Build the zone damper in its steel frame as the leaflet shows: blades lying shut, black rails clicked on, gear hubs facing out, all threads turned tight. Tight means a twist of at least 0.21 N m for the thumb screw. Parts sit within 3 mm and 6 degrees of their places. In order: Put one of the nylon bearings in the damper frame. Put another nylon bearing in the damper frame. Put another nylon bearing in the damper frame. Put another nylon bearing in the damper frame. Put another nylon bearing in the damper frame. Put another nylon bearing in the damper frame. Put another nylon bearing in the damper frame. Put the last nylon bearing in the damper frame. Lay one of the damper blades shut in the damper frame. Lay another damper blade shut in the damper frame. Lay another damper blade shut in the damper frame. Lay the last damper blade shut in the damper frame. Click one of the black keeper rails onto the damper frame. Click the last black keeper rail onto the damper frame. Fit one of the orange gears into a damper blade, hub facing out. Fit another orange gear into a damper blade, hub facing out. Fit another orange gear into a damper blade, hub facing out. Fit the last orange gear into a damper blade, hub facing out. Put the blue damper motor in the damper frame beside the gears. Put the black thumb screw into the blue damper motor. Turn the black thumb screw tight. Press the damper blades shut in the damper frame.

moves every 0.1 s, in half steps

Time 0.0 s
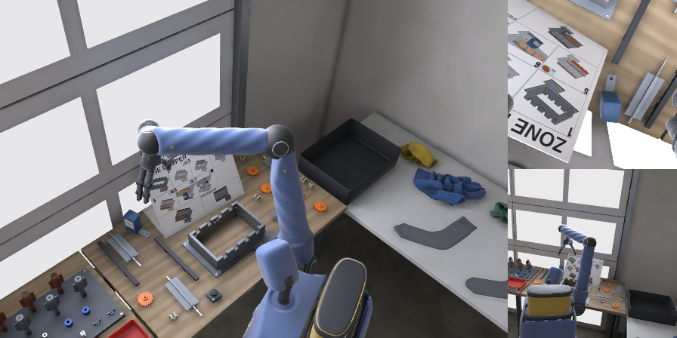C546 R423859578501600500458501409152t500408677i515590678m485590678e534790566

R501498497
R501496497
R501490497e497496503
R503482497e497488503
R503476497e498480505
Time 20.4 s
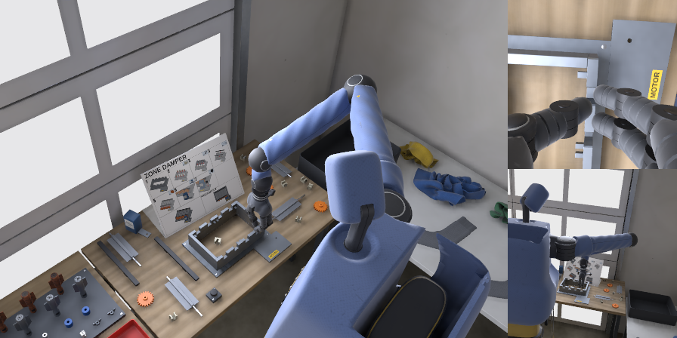C546 R523903565500600500570500429000t500489676i515510678m485510678e606764609

Rt500502499i500498499m500499499
Rt500506497i500495498m500495498
R488498497t500503498i500498498m500498498
R467496495t500492501i500509501m500509501
R449496495500498500500t500480502i500518501m500519501
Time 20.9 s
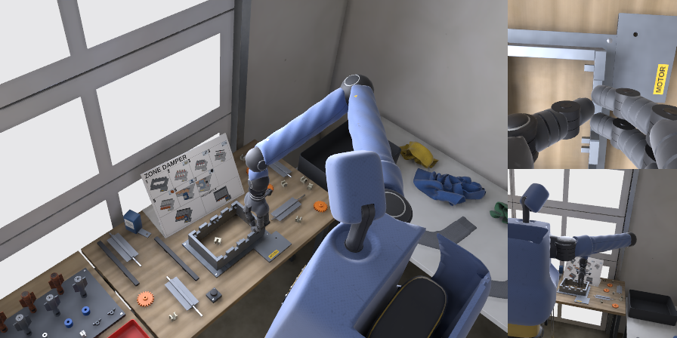C546 R519903565500600500570500429001t500488676i515511677m485512677e602764609

R444494493t500477501i500522501m500522501
R444496493
R446496494500500500500t500493500
R449500495
R451502494500500500500e449502495
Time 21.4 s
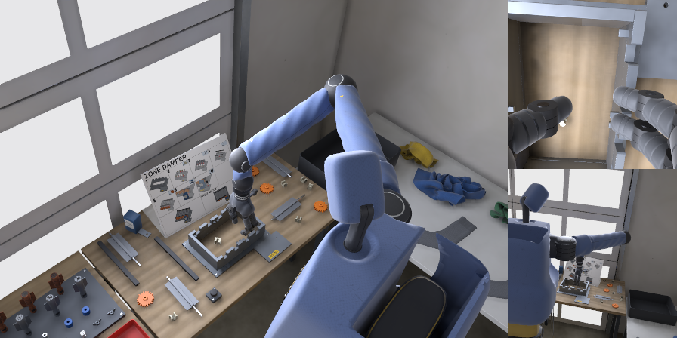C546 R505903564501600500571499429040t500468677i515530678m485530678e588765609

R448504493e446500494
R448502493
R449502495
R451504494
R458504495
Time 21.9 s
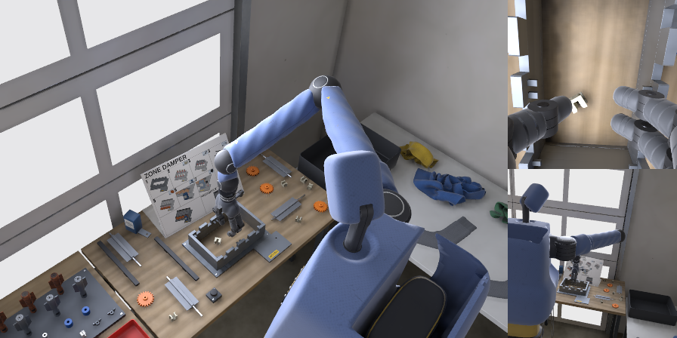C546 R493905563501600500571499430040t500468677i515530678m485531678e575765607

R464502494
R478500495
R489498496
hold
hold
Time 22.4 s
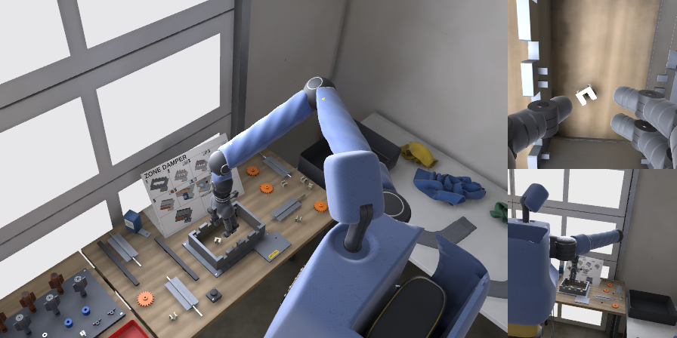C546 R487906563501600500571499430040t500468677i515530678m485531678e570766606

hold
R498500496503528501500t500502500i500499500m500499500
R497504495503558503500t500506498i500496499m500496499e505516502
R497504495504572505500t500502500i500498500m500499500
R497504495505570506500t500506499i500495499m500496499
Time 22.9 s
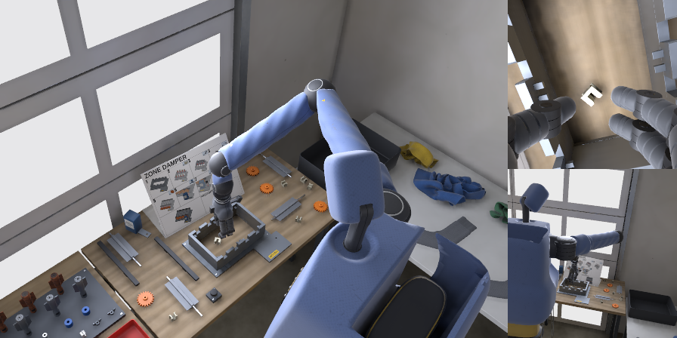C546 R487907562499600502538503408034t500472676i515528678m485529677e571768606

R497506495505570506500t500498501i500501501m500500501
R497504493505570506500e503520501
R497504493503570507500e499518498
R495504494504570509500i500501500e502520499
R496504495502572510500e506524499
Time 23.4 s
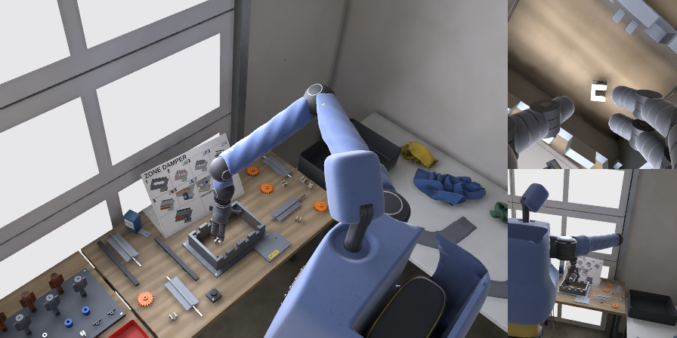C546 R486909562495600508475507403036t500470677i515528678m485529678e571774606

R497504495501570511500
R497506495501570511500
R497506495501570513500e506522499
R496504495501570513500
R496504495501570513500
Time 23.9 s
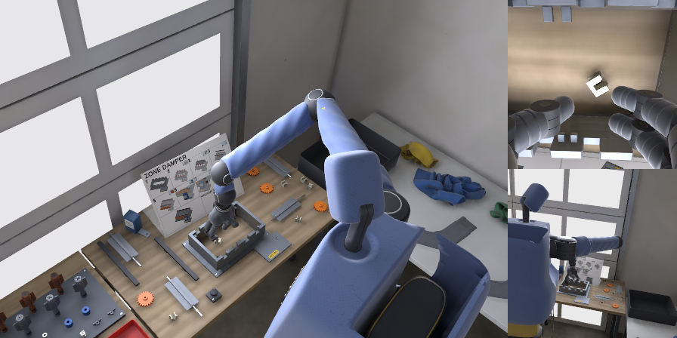C546 R485910561492599513422502438036t500470677i515529678m485529678e572779606

R497504495500570513500
R497506495498570514500e509520500
R498506496499568516500
R496504495499568516500
R497508495498562514500
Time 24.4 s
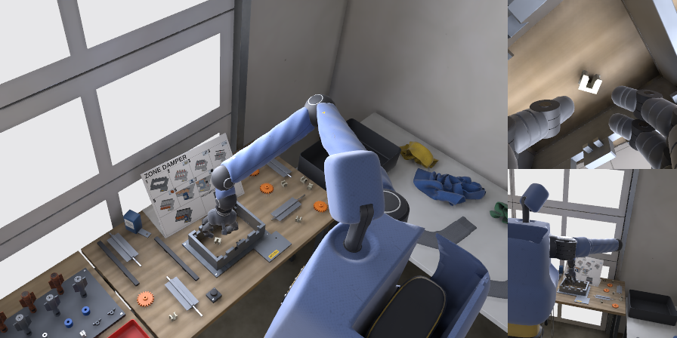C546 R483912561488598518401489495036t500470677i515529678m485529678e573785605

R497512495500554513500e501522497
R498514496500536509500
R500514496500520504500
R500508496
R500502496501502502500
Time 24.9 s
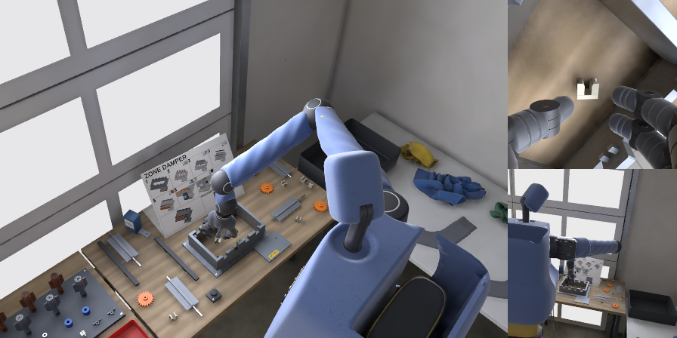C546 R483916561487597520403484519036t500470677i515529678m485529678e572789604

hold
hold
R501508497
R501522497500498500500
R501530497
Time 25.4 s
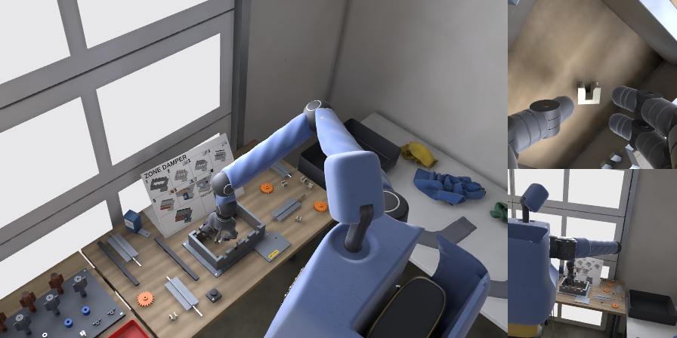C546 R483919561487597520403483518036t500470677i515529678m485529678e573791604

R501528497
R501522497
R501516497
R503510497500500496500
R505506496498500492500e483498497
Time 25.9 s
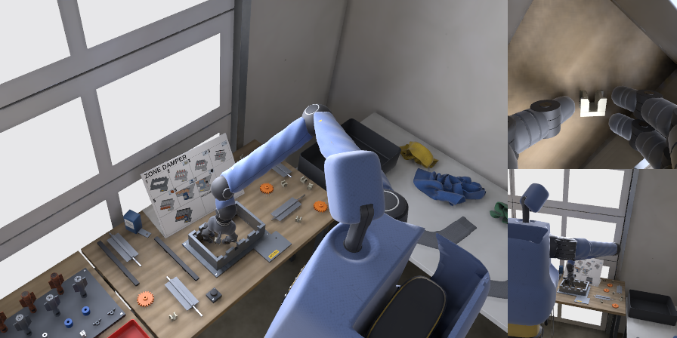C546 R483925561489597520403485518035t500471676i515529678m485529678e572795603

R505502496497500488500
R505502496499500487500
R505500496499500487500t500497501
R507498497499500487500
R507498497498500490500t500496501
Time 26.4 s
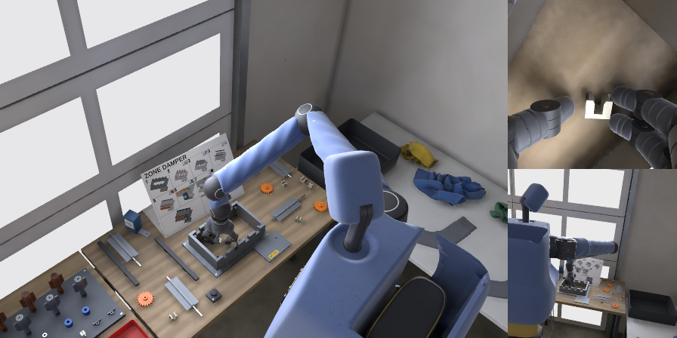C546 R485925560499598517402496518036t500470677i515529678m485529678e565794602

R506498495498500492500
R507498497499500494500t500499500
R505498497500500496500t500501500
R503500497
Ri500498500
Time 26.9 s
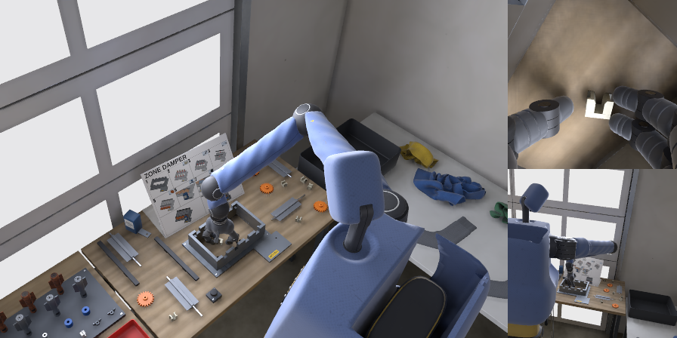C546 R486925560502599517402499518037t500470677i515529678m485529678e563793601

hold
Ri500498500
R501500497499500498500
R502500499494502501500
R502500499490502502500
R503500501486502504500
R500498500486502504500i500499500
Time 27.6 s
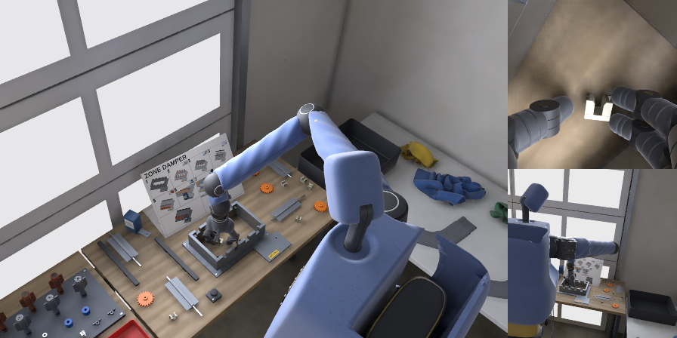C546 R486925560501599510402499519036t500470677i515528678m485529678e568794603

R500498500486504504500
R499498498488502503500
Ri500501500
hold
R499496498
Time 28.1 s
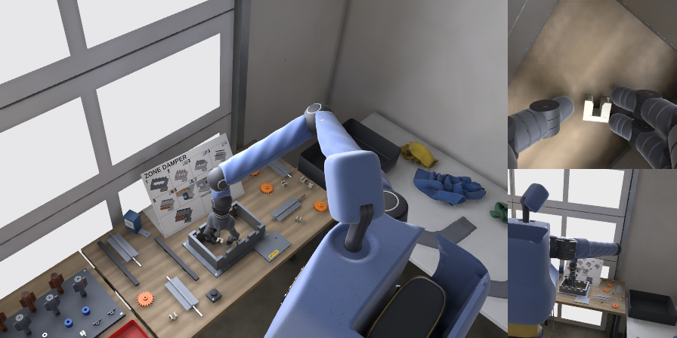C546 R486925560499600503402499521036t500470677i515528678m485529678e573794604

hold
Rt500505500i500496500m500495500
Ri500495500m500494500
Rt500506500i500495500m500494500
Rt500505500i500495500m500494500
Rt500505500i500495500m500494500
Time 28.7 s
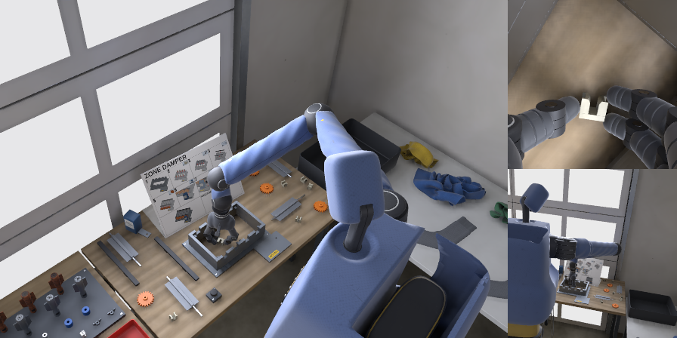C546 R486925560499600503402499521024t500476677i515523678m485522678e574794604

Rt500501500i500495500m500494500
Rt500503499i500499499m500498499
Rt500507498i500497499m500496498
Rt500511496i500495498m500494497
Rt500511496i500494498m500492497
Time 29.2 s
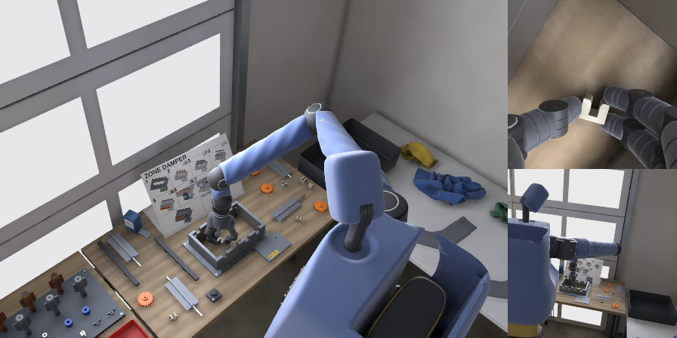C546 R486925560499600503402499521018t500479676i515520678m485520678e573794604

R500496496i500493498m500491497
R500490496m500490497
R501482497i500496499
R501476497i500498500
R501476497e503488503
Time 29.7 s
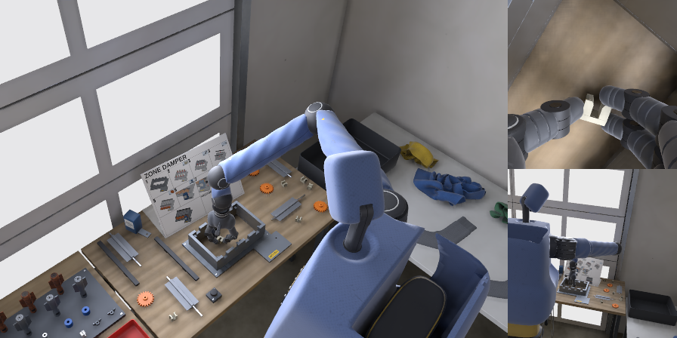C546 R486923560499600503402499521015t500481676i515516677m485520678e574793604

R498480496e502484504
R499484498
R499490498500502500500
R501496497
hold
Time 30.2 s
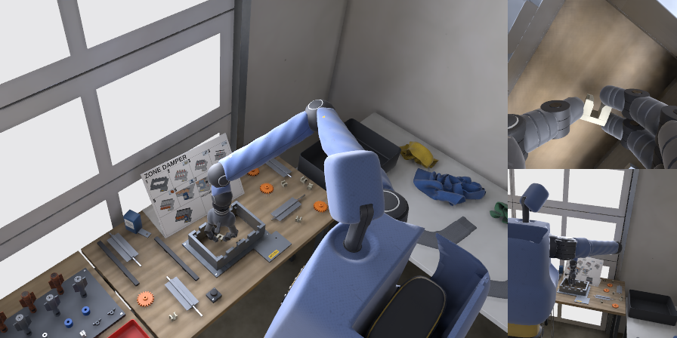C546 R486920560499600503402499522015t500481676i515517677m485519678e574791605

hold
R501470497
R498442496
R497430495500502504500
R499440494498504510500
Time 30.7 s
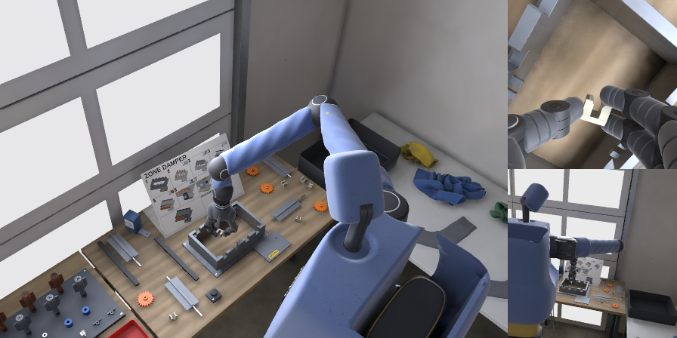C546 R486910560497600502403496523015t500481676i515517677m485519678e576786606

R500462491498508521500
R497476488496512530500e591504511
R500488485495516537500
R499492483492518541500
R498494481492520544500
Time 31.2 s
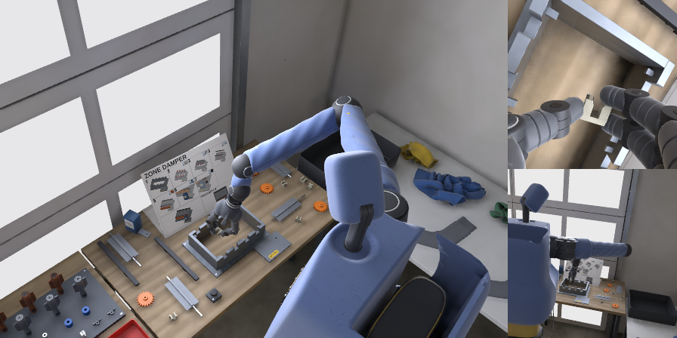C546 R485905557469595500411471536015t500481676i515517677m485519678e598788608

R496494482492520544500
R496496482492522544500
R496496482490522544500
R497494479489524543500e605538476
R497496479487526543500e593540472
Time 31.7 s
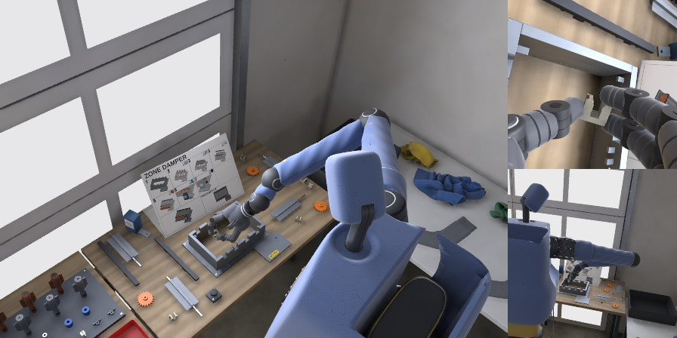C546 R482903552438578502436447555015t500481676i515517677m485519678e625798604

R494496478487526543500
R495498480486528542500
R496496478485530540500i500498499m500489496
R495496476483530539500
R494496477483532539500
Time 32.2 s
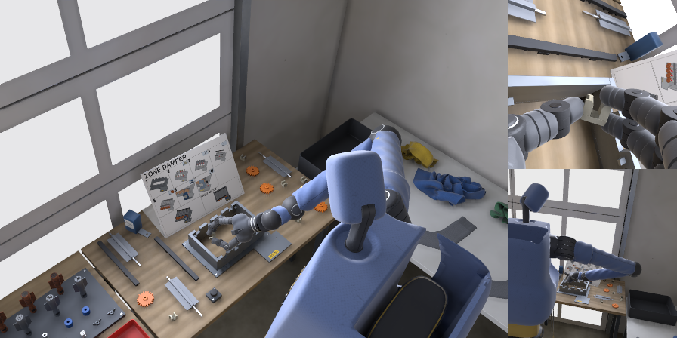C546 R480902547417555511471442576013t500481676i515516677m485518678e637811597

R494498477484532536500
R493498475484532536500e489590466
R493496475483532534500
R492498473481532535500
R491498476483530534500
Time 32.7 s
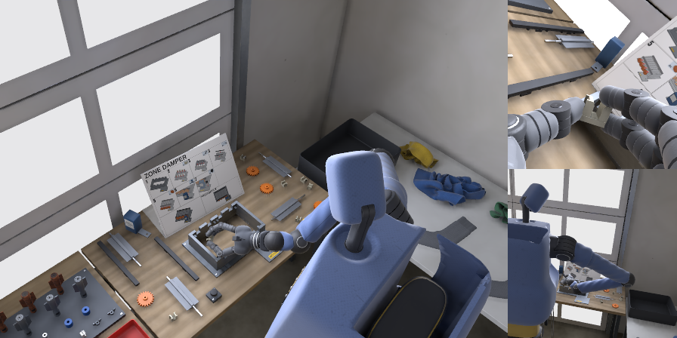C546 R477900542410534527509454588013t500482676i515516677m485518678e634833588

R491498476483530534500
R493498475482528533500
R493502475484524532500e470586444
R493506479487520528500e470572450
R495514485491514519500
